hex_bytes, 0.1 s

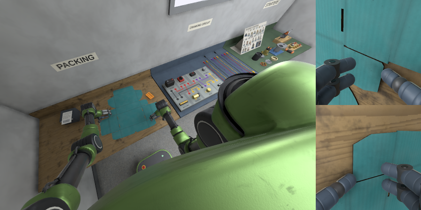R -37 891 368, -51 84 -18, -72 -53 -46, 31, tips 0 -24 145, 12 24 146, -12 24 147. L -458 890 402, 42 85 33, -78 52 -35, 32, tips 0 25 146, 12 -24 147, -12 -24 147. Base. Camera 919, 0 87 50, 100 0 0

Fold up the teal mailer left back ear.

8657F07EB80D804804B4A8008008008008008008008008008AC7FF7EF800800800B4A800814801800800800800800800800800800
